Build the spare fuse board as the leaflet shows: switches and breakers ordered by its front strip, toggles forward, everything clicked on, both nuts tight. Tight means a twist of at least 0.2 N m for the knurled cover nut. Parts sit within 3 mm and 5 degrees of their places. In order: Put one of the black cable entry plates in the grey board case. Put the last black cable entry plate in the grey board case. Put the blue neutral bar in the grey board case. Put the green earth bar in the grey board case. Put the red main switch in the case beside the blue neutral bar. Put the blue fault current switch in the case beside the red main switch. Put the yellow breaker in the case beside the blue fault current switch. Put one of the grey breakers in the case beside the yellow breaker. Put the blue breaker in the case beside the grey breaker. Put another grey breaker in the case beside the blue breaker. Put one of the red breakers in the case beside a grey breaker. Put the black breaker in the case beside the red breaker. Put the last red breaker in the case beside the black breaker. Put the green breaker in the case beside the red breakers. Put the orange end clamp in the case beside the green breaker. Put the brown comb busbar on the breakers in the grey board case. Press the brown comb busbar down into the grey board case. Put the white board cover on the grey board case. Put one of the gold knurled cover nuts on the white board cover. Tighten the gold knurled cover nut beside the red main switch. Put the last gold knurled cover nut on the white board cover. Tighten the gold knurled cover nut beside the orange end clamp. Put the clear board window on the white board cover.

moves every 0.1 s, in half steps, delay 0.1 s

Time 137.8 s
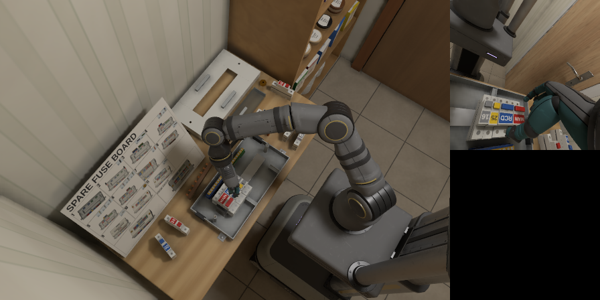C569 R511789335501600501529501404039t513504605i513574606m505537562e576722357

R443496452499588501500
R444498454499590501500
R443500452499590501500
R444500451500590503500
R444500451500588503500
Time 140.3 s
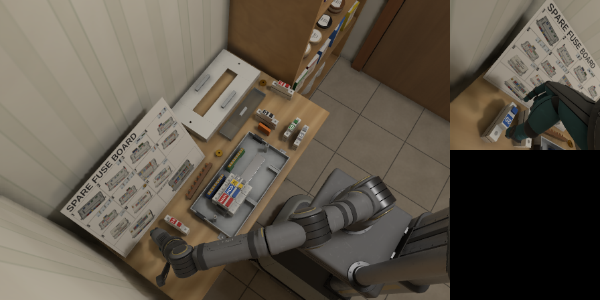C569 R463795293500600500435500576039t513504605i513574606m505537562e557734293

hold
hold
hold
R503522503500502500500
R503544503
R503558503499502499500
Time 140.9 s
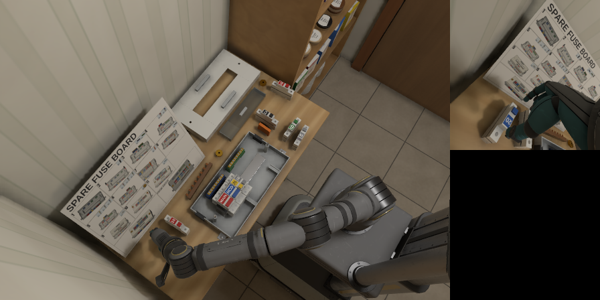C569 R462796293500600500436500577039t513504605i513574606m505537562e557735293

R501558501
R500540503
hold
hold
R501502501
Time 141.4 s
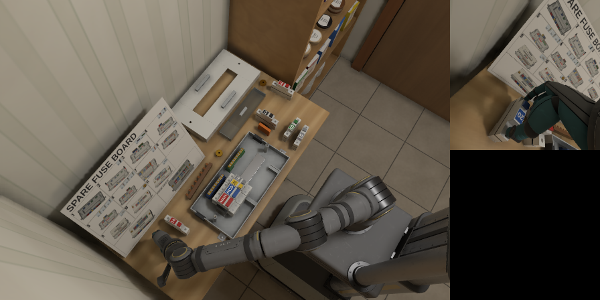C569 R463805293501600499436501577039t513504605i513574606m505537562e555738292

hold
hold
Rt500502500i500498500
Rt500504500i500496500
Ri500496500
Rt500504500i500496500
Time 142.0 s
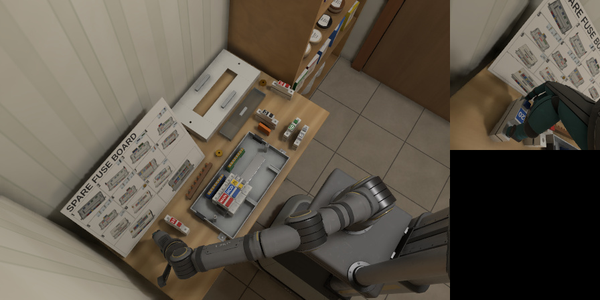C569 R463805293501600499436501577036t513506605i513572606m505537562e555738292

Rt500503500i500496500
Rt500503500i500495500
Rt500504500i500495500
Rt500504500i500495500
Rt500504500i499500500
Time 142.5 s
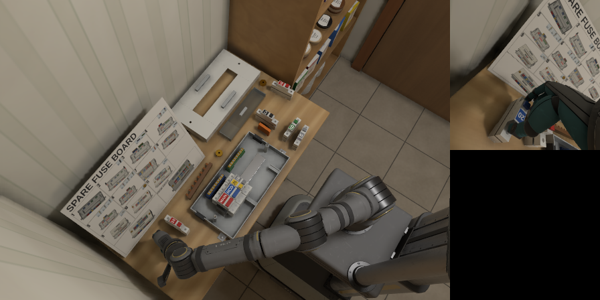C569 R463805293501600499436501577028t513511605i513566606m505537562e555738292

Ri500496500
Rt500509499i501490498m500500498
Rt501515498i502483497m500500497
R500492503t501516497i502483496
R501466501t501518497i502483497m500500497
R501432501m500500497
R501394501
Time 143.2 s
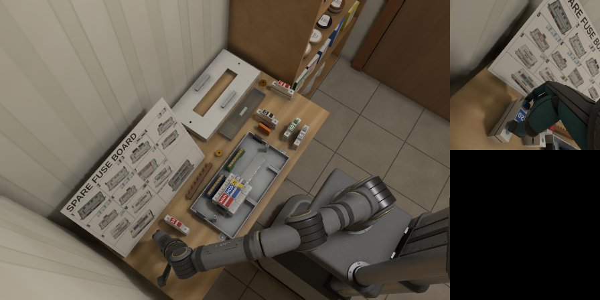C569 R463803293501600499436501577026t513512605i513564605m505537559e556736292

R501374504500498500500i501483496m500500497
R507378510500478500500
R518396519500456500500
R533426530500436500500m500500498
R546448539500424500500
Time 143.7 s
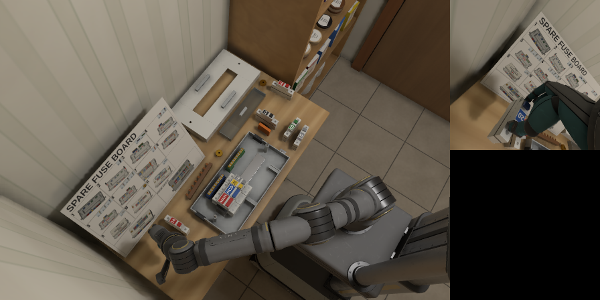C569 R463783294501600499430501571026t513512605i513564605m505537555e560728296

R553468546500418500500
R557478551500414500500m500501498
R559486552500414500500
R559490552499414501500
R559492552499414501500
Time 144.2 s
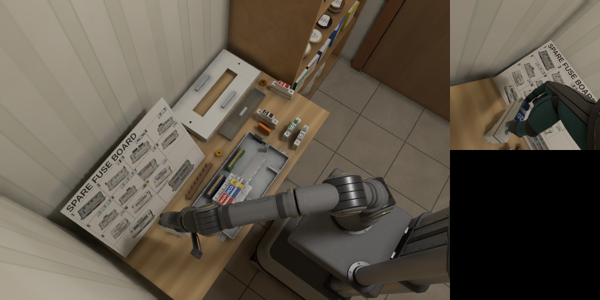C569 R473777302501600500403501524026t513512605i512564605m505537553e574710309

R559494555500414500500
R559494555500414500500
R559496555500414500500
R557496553497414500500
R557496553496412501500
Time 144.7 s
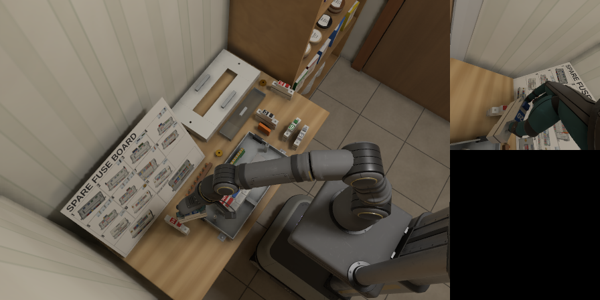C569 R485776312501600502406502467026t513512605i512564605m505538552e582704324

R556496552496412501500
R557496553497412500500
R557496553497412500500
R559498555497412497500
R559498555497412497500
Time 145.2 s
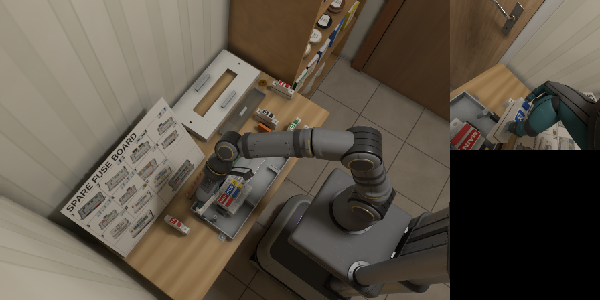C569 R496776322500600502440501420026t513512605i512564605m505538552e583705333

R559498555497414497500
R559498555497414497500
R560500554497414497500
R560500554499414499500
R559502555499414499500
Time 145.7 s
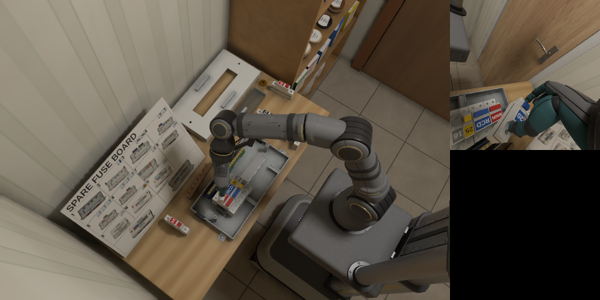C569 R507776332499600501494501400026t513512605i512564605m505538552e580709341

R560506556500414497500
R559510555500412497500
R557516553500412497500t500517497
R554526550500414497500
R544546542500424497500
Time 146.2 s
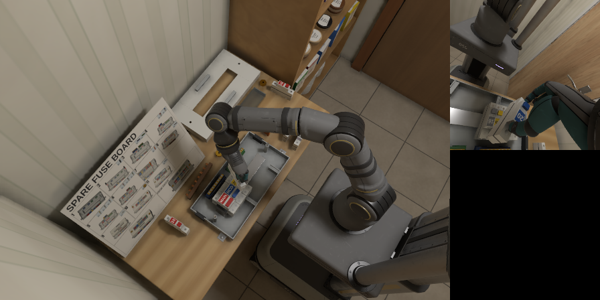C569 R518777342498600501550501413026t513512605i512564605m505538552e577713345

R531568528500436497500
R518582516500456497500
R508582509
R504560504
R503534503
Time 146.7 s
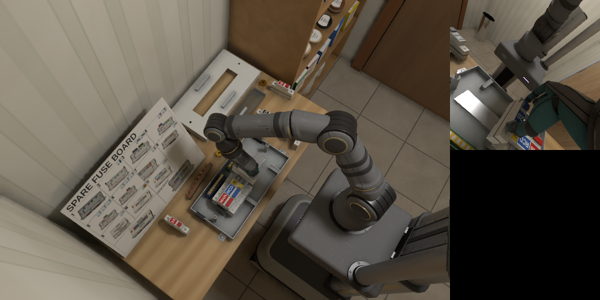C569 R524790348499600500580501440026t512512605i512564605m505538552e574716347

hold
hold
hold
hold
R500506497499498499500
R499514493496498498500
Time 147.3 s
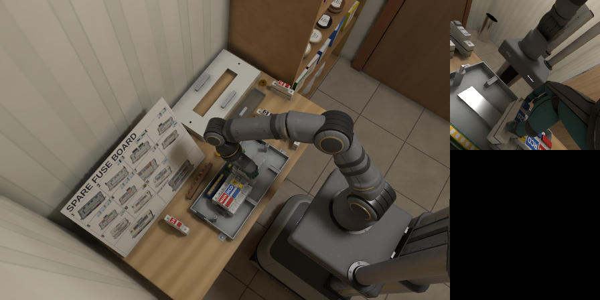C569 R525794348500600500581500441026t512512605i512564605m505538552e573718348

R499524493
R497530494
R500530497
R499526499
R500522500
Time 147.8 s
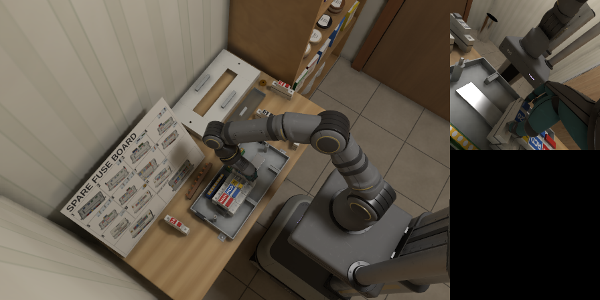C569 R524799347500600498581499442026t512512605i512564605m505538552e571720349

R500520500
R500522500
R501522501
R501524501
R501524501
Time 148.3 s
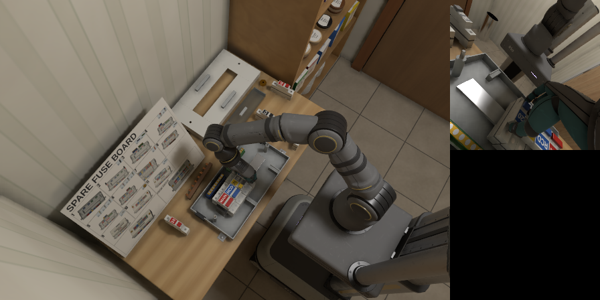C569 R524803347500600498581499442026t512512604i512563605m505538552e570721350

R499522501
R500512500
R500498500
R500486500
R500484503
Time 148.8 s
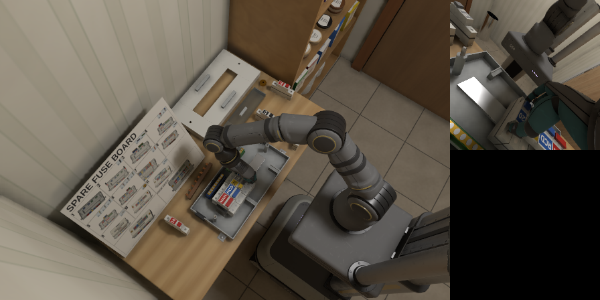C569 R524804346500600499581499442027t512511604i512563605m505538552e569722350

hold
R501488501
hold
hold
hold
Rt500509499i501492499
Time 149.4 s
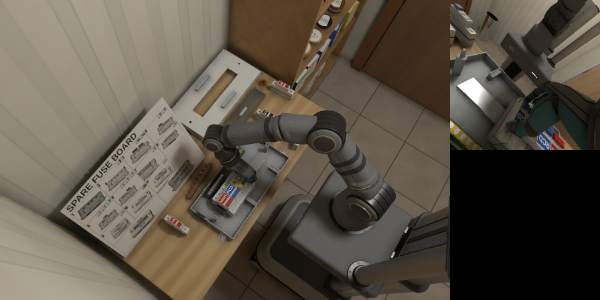C569 R524803347500600498581499442027t512512605i513564605m505538552e570721350

Rt500501500i500500501
Rt500499500i500501500
Rt500498500i500501500
Rt500498500i500502499
Rt500498500i500503500
Rt500494500i500508500m500499504
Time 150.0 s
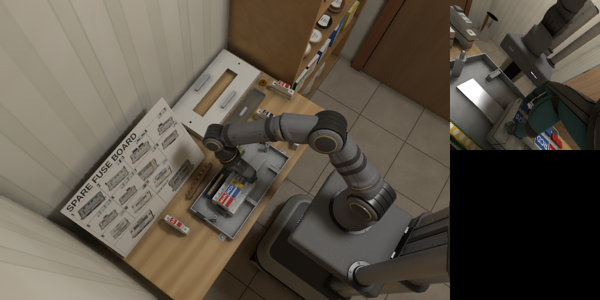C569 R524802347500600498581499442031t512509605i513566605m505538552e570721350

Rt500495500m500500505
Rt500497500m500500506
Rm500500505
R500484500m500500504
R501458501500502500500m500499504
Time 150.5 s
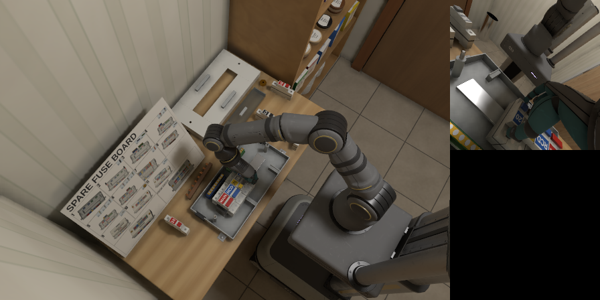C569 R524802347500600498581499442039t512504605i512574605m505537559e570721350

R514434512500516500500e529466484
R536424530500538500500
R562432549500560500500
R581452564500572500500
R593470575500578500500
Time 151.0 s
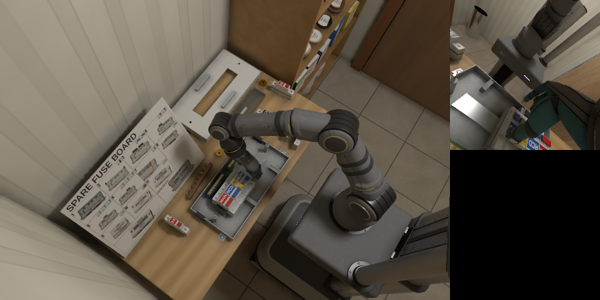C569 R528792350500600499571499430038t512504605i512574605m505536562e577714348

R599486578500578500500
R601494581501580499500
R603498579500580497500
R603498579500580497500
R603500579499578499500
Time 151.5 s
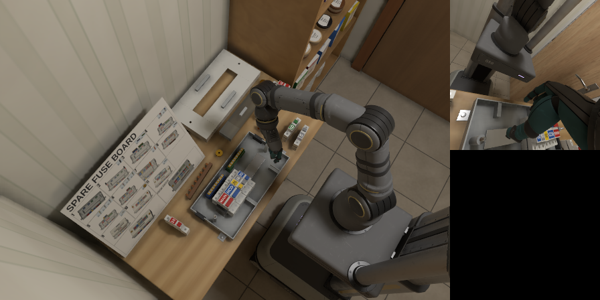C569 R547788365499600500525500403038t512504605i512574605m505536562e592706346

R600504579500578500500
R600510579501578499500
R595522573500576497500
R584538564500574497500
R560542548499560499500
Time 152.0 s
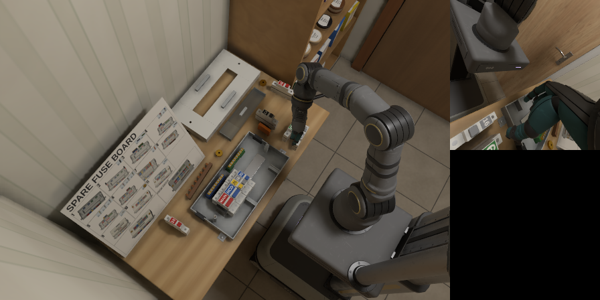C569 R569790381500600500468500405038t512504605i512574605m505536562e602704346

R536530530
hold
R505506506501506499500
R501502501
hold
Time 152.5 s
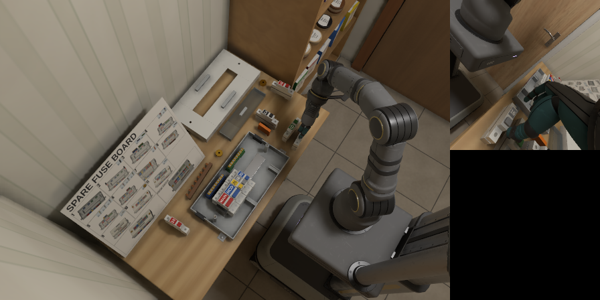C569 R575795386500600499448499414038t512504605i512574605m505536562e604705348

hold
R499522499501500501500
R499544499503502500500
R499560499
R500558500
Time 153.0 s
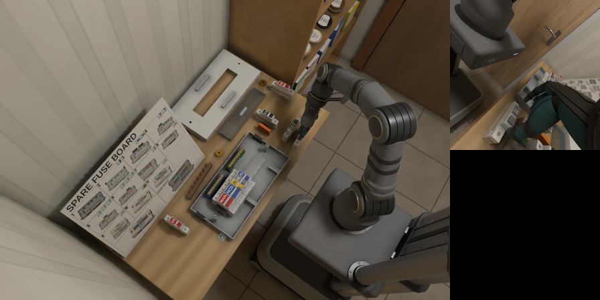C569 R575799386500600500447500415038t512504605i512574605m505536562e604705349

R500542500
hold
hold
hold
hold
